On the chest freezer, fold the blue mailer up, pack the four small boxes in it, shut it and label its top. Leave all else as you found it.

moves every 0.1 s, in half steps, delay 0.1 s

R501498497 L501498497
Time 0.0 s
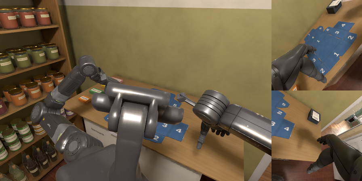C529 R566610353500600500577500564096t515488623i521606624m504606625r487607622l472604602e598571276 L472607415500600500423500436096t515512623i521394624m504394625r487393622l472396602e397612390

B500503503
B499511510
B497522520
B495533529
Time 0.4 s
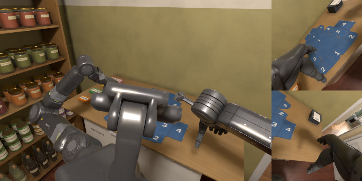C529 R564610356500600500576500566096t515488623i521606624m504606625r487607622l472604602e597570279 L468606416500600500424500435096t515512623i521394624m504394625r487393622l472396602e395612390

B493543538
B492549544
B492554548
B491556550
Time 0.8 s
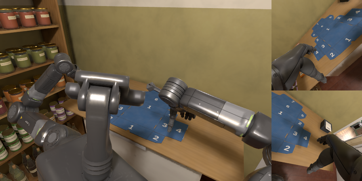C529 R539610378500600500567500574096t515488623i521606624m504606625r487607622l472604602e583570302 L437607427500600500433500426096t515512623i521394624m504394625r487393622l472396602e371612391

B491555550
B491552547
B493548543
B494540536
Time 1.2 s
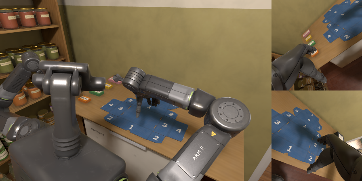C529 R506610400501600500556500583096t515488623i521606624m504606625r487607622l472604602e561570332 L398607434500600500444500417096t515512623i521394624m504394625r487393622l472396602e338612389

B495531529
B497521519
B499510508
hold
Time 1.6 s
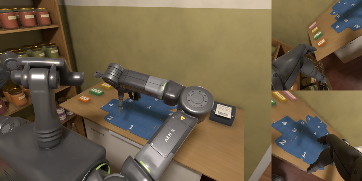C529 R488609409501600500549500587096t515488623i521606624m504606625r487607622l472604602e546571347 L377607435500600500450500413096t515512623i521394624m504394625r487393622l472396602e318612385

hold
hold
hold
hold
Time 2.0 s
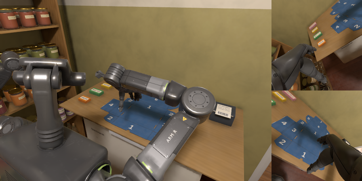C529 R489610409500600500550500587096t515488623i521606624m504606625r487607622l472604602e545571348 L379607435500600500450500413096t515512623i521394624m504394625r487393622l472396602e317612385

hold
hold
hold
R501494497 L501494497
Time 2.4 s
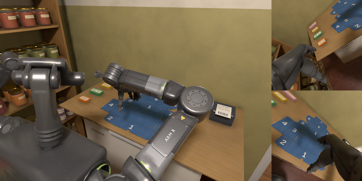C529 R488610409500600500549500587096t515488623i521606624m504606625r487607622l472604602e545570348 L378607435500600500450500413096t515512623i521394624m504394625r487393622l472396602e317612385

R500482496e496490500 L500482496e503498508
R497464495502500499500e493476497 L500464496502500499500e506486513
R500448496e491464494 L500448496e507470515
R500438496e490456492 L500440496e506458513
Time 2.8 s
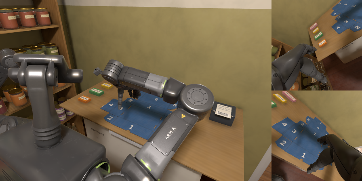C529 R488605409501600500549499587096t515488623i521606624m504606625r487607622l472604602e545568348 L378602435501600501450501413096t515512623i521394624m504394625r487393622l472396602e318611387

R502442496e489454490 L500440496e504452510
R502454499e492458491 L503452498e502458503
R503456501e493460493 L503454501e501458502
R503456501e493458493 L503454501e501456502
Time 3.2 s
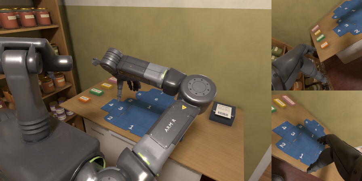C529 R488594409501600500550499587096t515488623i521606624m504606625r487607622l472604602e543560346 L378592434501600500450501413096t515512623i521394624m504394625r487393622l472396602e319602389

R503460501e494462494 L503458501e502460503
R503474501498500501500e495470496 L503472501498500501500e504474502
R503488501e497484499 L504486502e505490504
R503498501 Le505502504
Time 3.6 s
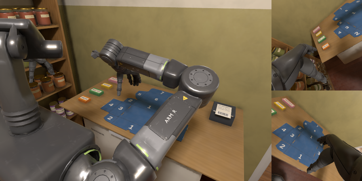C529 R488587409501600500549500587096t515488623i521606624m504606625r487607622l472604602e542553345 L378585435500600500450500413096t515512623i521394624m504394625r487393622l472396602e319594389

hold
hold
hold
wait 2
L502498499
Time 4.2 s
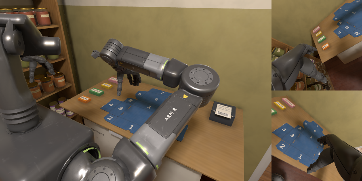C529 R488588409501600500549500587096t515488623i521606624m504606625r487607622l472604602e542552344 L378585435500600500450500413096t515512623i521394624m504394625r487393622l472396602e320594390

L502502503498498497500
L505508508497498495500
L506512513496496493500e504518502
L508516516493496493500e506520506
L510518520491496489500e511524510
